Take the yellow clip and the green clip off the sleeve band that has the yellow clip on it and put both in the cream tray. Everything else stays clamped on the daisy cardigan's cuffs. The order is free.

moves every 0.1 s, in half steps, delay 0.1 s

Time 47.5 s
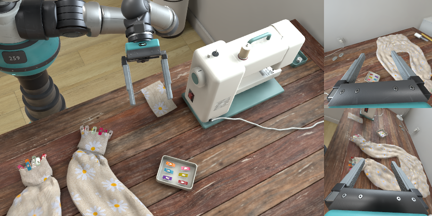C558 R400724341581557511536465413080e314720382 L505680367520544412402502479080e515704459

hold
R500496500 L500498500
R500488500e500488500 L500490500e500488500
R500478500e500476500 L500478500e500476500
R500468500e500466500 L500466500e500466500
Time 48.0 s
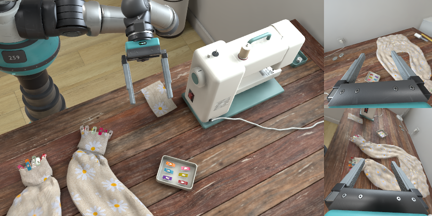C558 R400722341581557511536465413080e314717382 L505678367520544412402502479080e515701459

R500458500e500460500 L500458500e501460498
R500448500e501454498 L500450500e503452495
R500450500e501456498 L500450500e501452498
R500454500e500456498 L500452500e502454500
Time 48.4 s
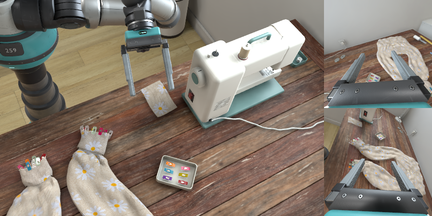C558 R400711341581557511536465413080e314708381 L505667367520544412402502479080e516692458

R500460500e500460500 L500460500e500460500
R500462500e500460500 L500462500e500462500
R500464500e500462502 L500462500e499462502
R500460500e500458500 L500460500e499460502
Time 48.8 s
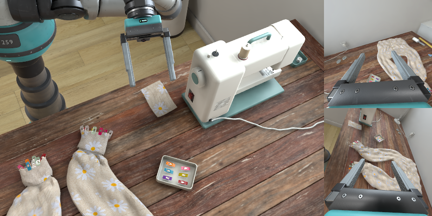C558 R400703341581557511536465413080e314699381 L505659367520544412402502479080e516683458

R500456500e500458500 L500458500e500458500
R500456500e500458498 L500456500e501458498
R500462500e500462500 L500462500e500462500
R500464500e500462500 L500462500e499462502
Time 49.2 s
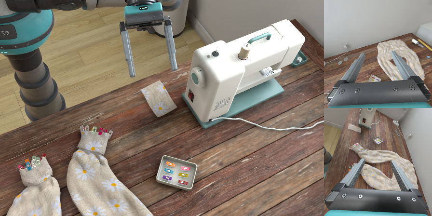C558 R400694341581557511536465413080e314690381 L505650367520544412402502479080e516674458

R500462500e500460500 L500462500e500460500
R500460500e500460500 L500460500e500460500
R500462500e500460500 L500462500e500462500
R500460500e500462500 L500460500e500462500
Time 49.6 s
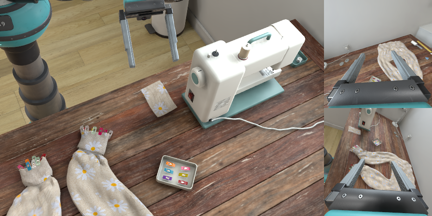C558 R400686341581557511536465413080e314682381 L505641367520544412402502479080e516665458

R500462500e500462500 L500462500e500462500
R500462500e500462500 L500462500e500462500
R500464500e500462500 L500464500e498464500
R500468500e500464502 L500468500e497468505
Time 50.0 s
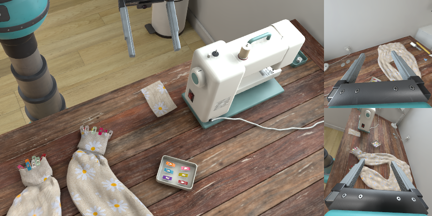C558 R400677341581557511536465413080e314674381 L505633367520544412402502479080e516657458

R500478500e499470504 L500478500e496474507
R500490500 L500490500
R500498500
hold
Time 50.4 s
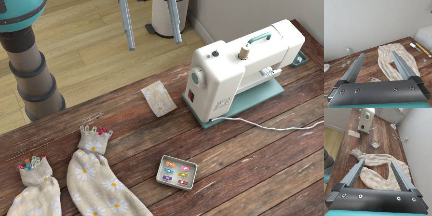C558 R400675341581557511536465413080e313670382 L505631367520544412402502479080e515654459

hold
hold
L507528504504502501460
L515560511509502502460
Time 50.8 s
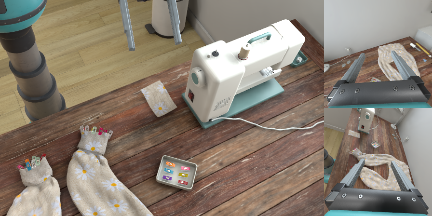C558 R400675341581557511536465413080e314670382 L505632367519545413402502480080e515656459

L518586516511504504460
L517598519511506504500
L511608522514508505500e452562550
L504610526514508505500e446556552
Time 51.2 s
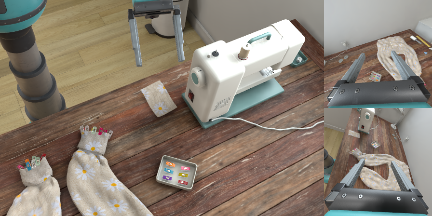C558 R400674341581557511536465413080e314670382 L509653371514552416401501484071e506669468

L496610528512508506460e442554550
L488610527510510506460e437552547
L482608527508510508462e433544546
L476606528508510508500
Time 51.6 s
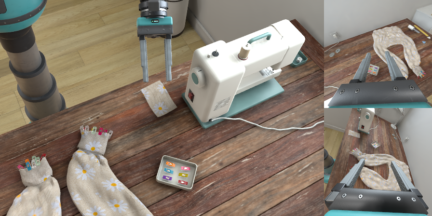C558 R400674341581557511536465413080e314670382 L506676377506559419401497490035e493680479

L468604530506510507500
L462602531503510505500
L458600530501508506500
L455598529501508506500
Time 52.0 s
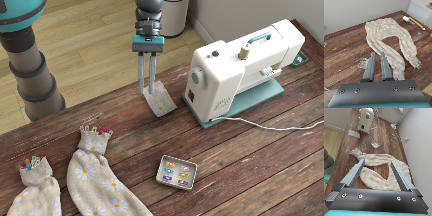C558 R400674341581557511536465413080e313670382 L499698383498560420400492497015e475687488

L451596530501508504500
L450594530500506502500
L445592529500506502500
L445592529
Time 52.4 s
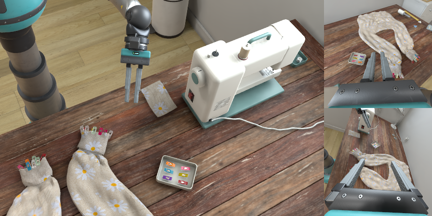C558 R400674341581557511536465413080e313670382 L488718389493560421400490502015e457689494

L446592531500504498500
L444590534501504496500
L445590535505504495500
L445590537507504494500
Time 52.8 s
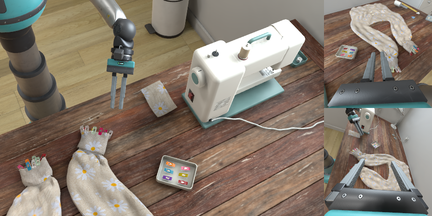C558 R400674341581557511536465413080e313670382 L476738396492561421400492504015e442687496

L446590541509504494500
L446586543511504493500
L449582547513504493500
L453574546513506493500
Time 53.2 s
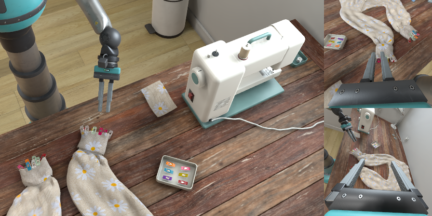C558 R400674341581557511536465413080e313670382 L465756405494567426400497506015e433685497

L461562542511506493500
L471546533509504496500
L484526520
L496508507502502500500
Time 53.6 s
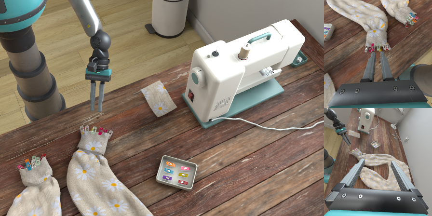C558 R400674341581557511536465413080e313670382 L459766412494572431400500509015e431683497

L500500500
hold
hold
hold
L501514487
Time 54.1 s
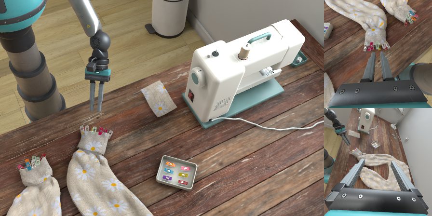C558 R400674341581557511536465413080e313670382 L458766412494572431400500509015e431683497

L500530475
L501538471
L502538473
L499536480
